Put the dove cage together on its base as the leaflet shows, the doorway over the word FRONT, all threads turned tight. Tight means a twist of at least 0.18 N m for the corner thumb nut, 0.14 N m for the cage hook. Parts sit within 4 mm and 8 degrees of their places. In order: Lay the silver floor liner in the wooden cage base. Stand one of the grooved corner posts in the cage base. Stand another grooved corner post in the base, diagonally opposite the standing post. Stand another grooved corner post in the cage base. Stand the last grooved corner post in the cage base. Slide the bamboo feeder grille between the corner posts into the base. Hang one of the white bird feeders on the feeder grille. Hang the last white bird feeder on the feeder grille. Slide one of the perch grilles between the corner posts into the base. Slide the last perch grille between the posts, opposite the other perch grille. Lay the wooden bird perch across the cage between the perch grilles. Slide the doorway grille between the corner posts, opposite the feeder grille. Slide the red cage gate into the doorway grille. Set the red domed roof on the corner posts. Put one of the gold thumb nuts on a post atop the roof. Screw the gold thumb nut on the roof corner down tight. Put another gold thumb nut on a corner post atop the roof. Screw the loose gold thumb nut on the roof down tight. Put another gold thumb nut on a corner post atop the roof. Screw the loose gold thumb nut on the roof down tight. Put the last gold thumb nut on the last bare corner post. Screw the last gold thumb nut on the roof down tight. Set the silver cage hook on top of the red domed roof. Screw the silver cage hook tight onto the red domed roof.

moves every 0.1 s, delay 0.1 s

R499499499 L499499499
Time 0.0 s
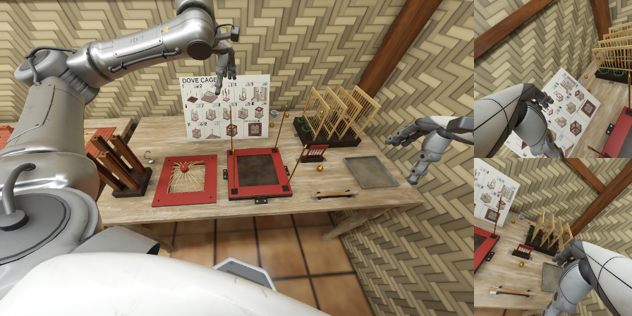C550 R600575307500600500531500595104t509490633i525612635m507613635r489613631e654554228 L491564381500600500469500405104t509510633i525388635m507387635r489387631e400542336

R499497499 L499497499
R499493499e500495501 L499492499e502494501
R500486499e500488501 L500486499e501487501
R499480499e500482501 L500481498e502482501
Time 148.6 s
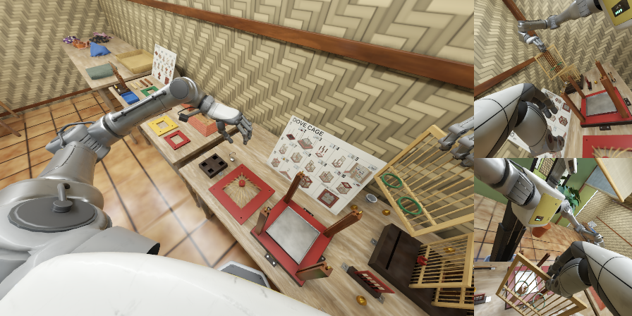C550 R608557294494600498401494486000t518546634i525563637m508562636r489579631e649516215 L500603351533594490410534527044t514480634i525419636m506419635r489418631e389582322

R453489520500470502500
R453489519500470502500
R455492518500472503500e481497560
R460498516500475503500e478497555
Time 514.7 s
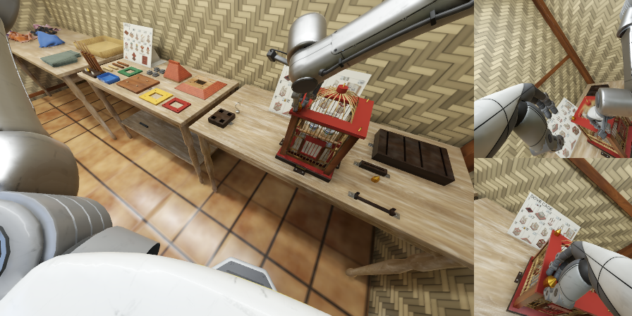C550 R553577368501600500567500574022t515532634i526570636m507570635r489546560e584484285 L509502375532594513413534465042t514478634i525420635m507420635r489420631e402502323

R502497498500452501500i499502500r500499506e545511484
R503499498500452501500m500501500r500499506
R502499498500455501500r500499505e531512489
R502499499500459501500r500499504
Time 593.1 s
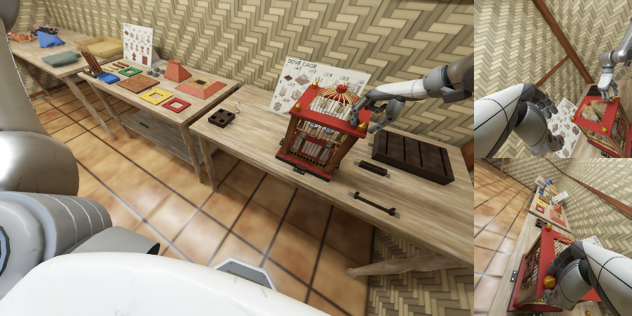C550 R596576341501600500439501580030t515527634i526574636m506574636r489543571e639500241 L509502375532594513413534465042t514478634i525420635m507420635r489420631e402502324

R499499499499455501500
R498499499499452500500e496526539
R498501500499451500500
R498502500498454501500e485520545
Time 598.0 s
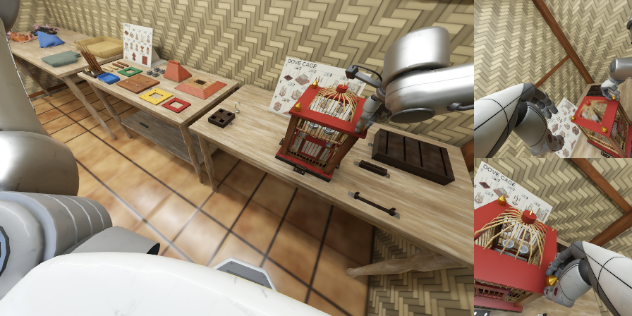C550 R595578341500600500578500563020t516533634i527568636m507571636r489547560e625492258 L509502375531594513413534465042t514478634i525420635m507420635r489420631e402502324

Ri498508499r500499506
Ri499503500m500501499r500499506
Rm500498500r500499505
Ri500498500r500498504
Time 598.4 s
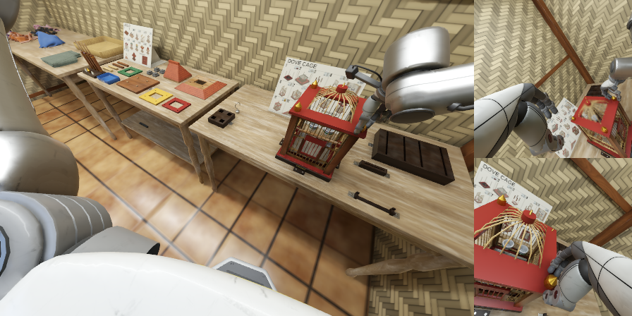C550 R595578340500600500578500563035t515527634i525577635m507578635r489545566e625492258 L509502375531594513413534465042t514478634i525420635m507420635r489420631e401502324

Ri500499500r500499503
R500499499
hold
R501499498500501500500
hold
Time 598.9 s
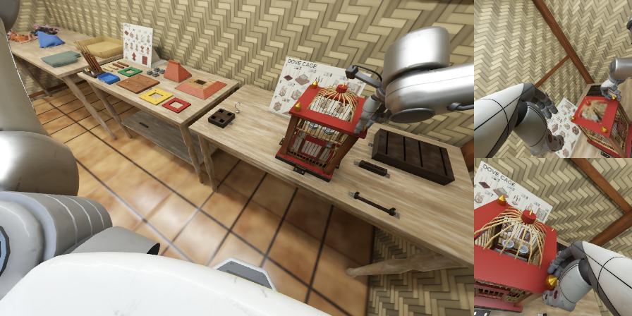C550 R595578341500600499578500562033t515526634i525575635m507576635r489544571e625492258 L509502375531594513413534465042t514478634i525420635m507420635r489420631e401502324

hold
hold
R500488499
R500478499
R499476498
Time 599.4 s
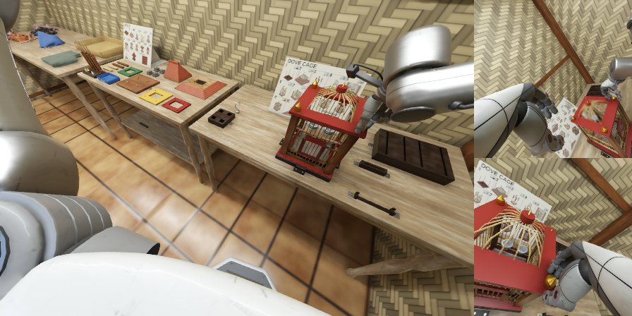C550 R595576340500600499578500562033t515526634i525575635m507576635r489544571e625491257 L509502375531594513413534465042t514478634i525420635m507420635r489420631e401502324

R499479498
R500487499
hold
hold
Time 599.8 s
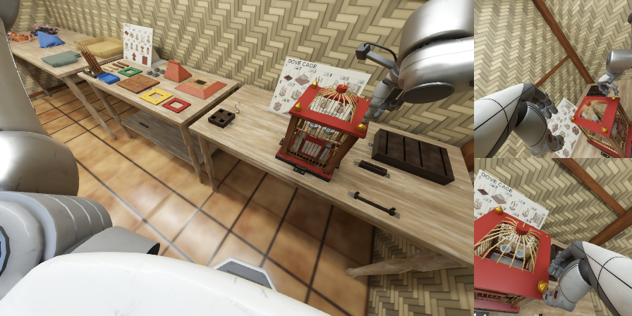C550 R595568340500600500579500562033t515526634i525575635m507576635r489544571e625488255 L509502375532594513413534465042t514478634i525420635m507420635r489420631e402502324

hold
hold
B503496502
B510490505
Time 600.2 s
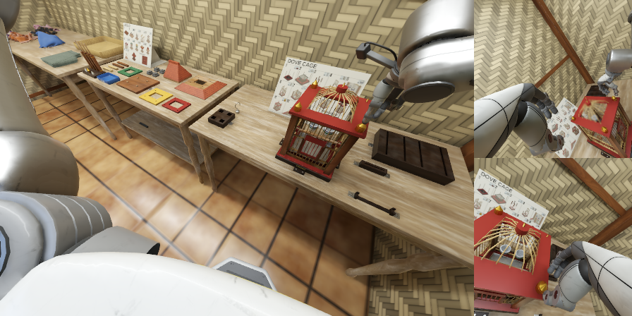C550 R595568340500600499579500562033t515526634i525575635m507576635r489544571e625488254 L509502375531594513413534465042t514478634i525420635m507420635r489420631e401502324

B517484509
B523477512
R503501501 B530471516
B535466519
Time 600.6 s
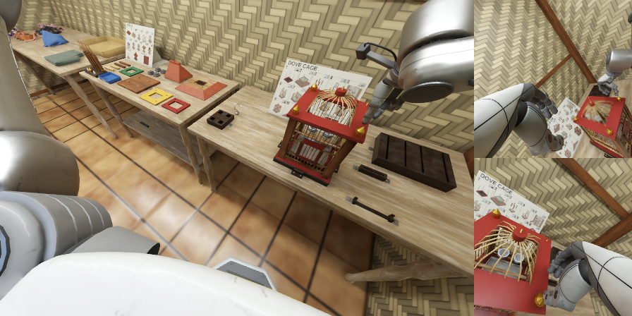C550 R596568341500600499579500562033t515526634i525575635m507576635r489544571e626489255 L510502375532594513413534465042t514478634i525420635m507420635r489420631e403502325

B539462521
B543458523
B547455524
B548453525
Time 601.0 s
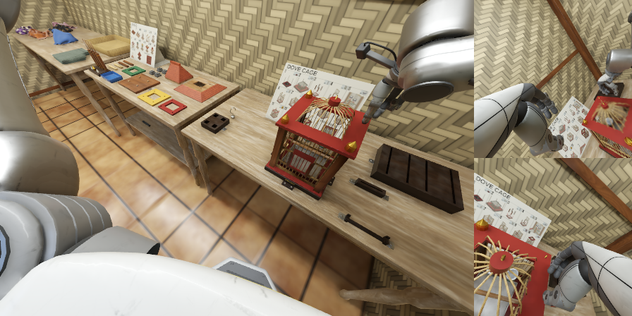C550 R595568341500600500579500562033t515526634i525575635m507576635r489544571e625488255 L509502375532594513413534465042t514478634i525420635m507420635r489420631e402502324

B549453526
B549453526
B548454525
B545456524
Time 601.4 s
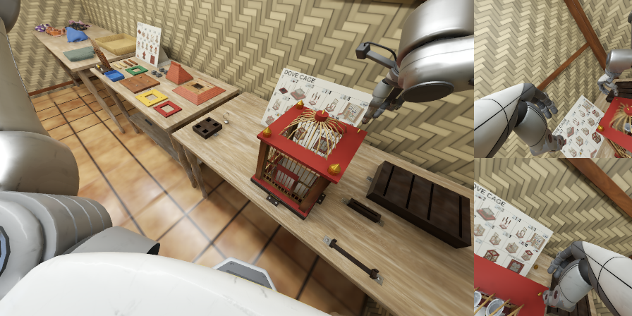C550 R595568341500600499579500562033t515526634i525575635m507576635r489544571e624488255 L509502375531594513413534465042t514478634i525420635m507420635r489420631e401502324

B541460522
B537464520
B532469517
B526475514
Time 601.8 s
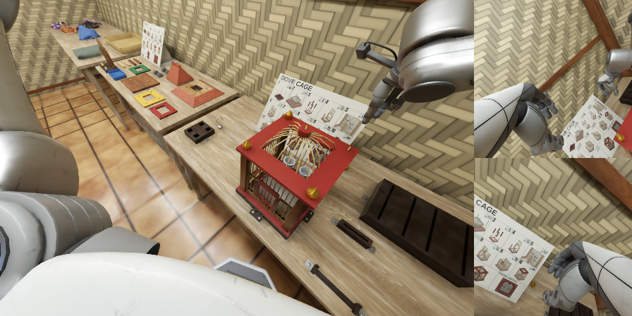C550 R595568340500600499579500562033t515526634i525575635m507576635r489544571e624488254 L509502375531594513413534465042t514478634i525420635m507420635r489420631e401502323

B520481510
B513487507
B506494503
hold
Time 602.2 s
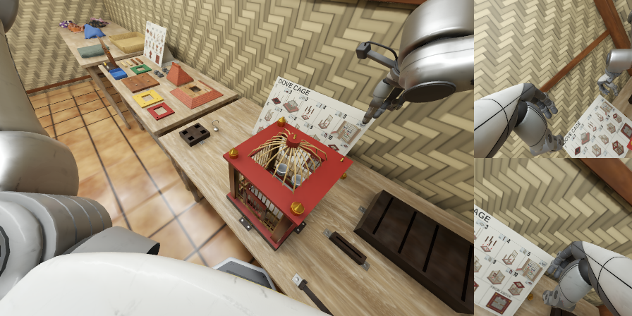C550 R595568340500600499579501562033t515526634i525575635m507576635r489544571e624488254 L509502374531594513413534465042t514478634i525420635m507420635r489420631e400502323

hold
hold
hold
hold
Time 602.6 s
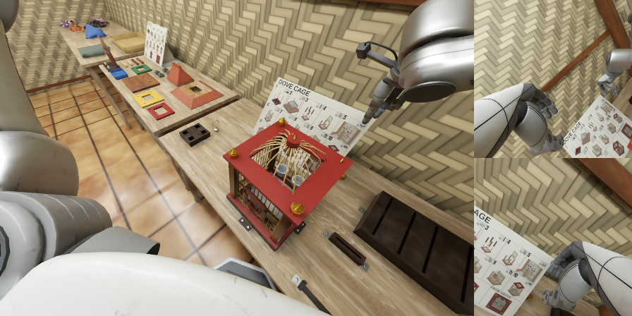C550 R595568340500600500579500562033t515526634i525575635m507576635r489544571e625488255 L509502375532594513413534465042t514478634i525420635m507420635r489420631e402502324

hold
hold
hold
hold
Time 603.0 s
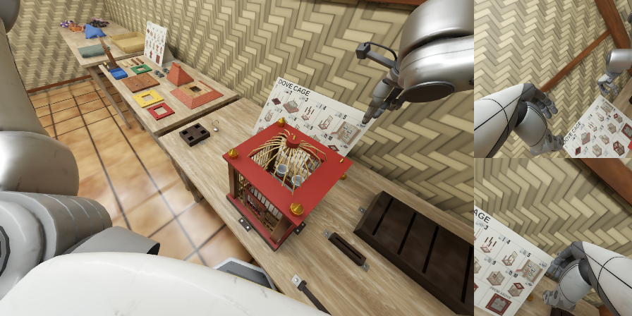C550 R595568340500600499579500562033t515526634i525575635m507576635r489544571e625488254 L509502375531594513413534465042t514478634i525420635m507420635r489420631e401502324

R509504498500499500500t500498500i500501500m500501500
R520510497t499496500i500503500m500503500
R530516496500498500500
R535521496501497500500t500498500
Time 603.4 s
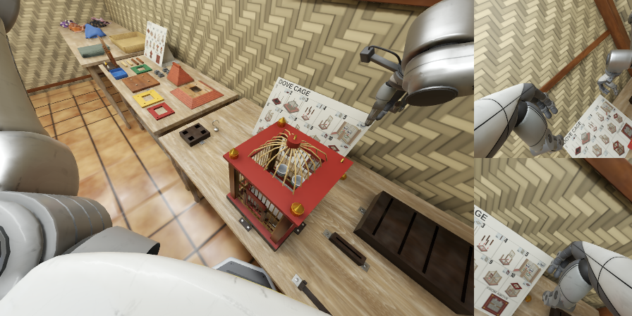C550 R599570340500600499578500563036t514524634i525577635m507577635r489544571e628490253 L509502375532594513413534465042t514478634i525420635m507420635r489420631e402502324

R532528496e518520491
R525535496501499500500e513519498
R514541498501499500500e510521507
R505546499e507524515
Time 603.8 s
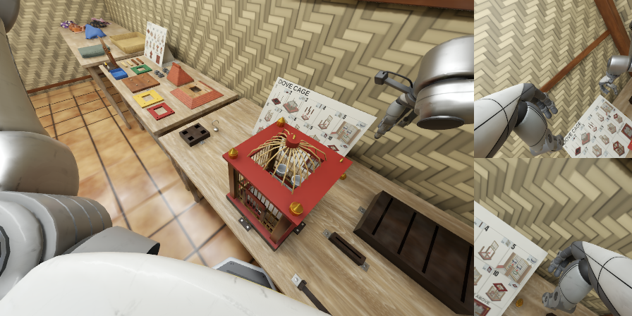C550 R612582339500600500576500565040t514523634i525578635m507579635r489544571e634498249 L509502375531594513413534465042t514478634i525420635m507420635r489420631e401502324

R501549499e505525519
R500550498e504526519
R499551498e504531520
R499550498e507540517
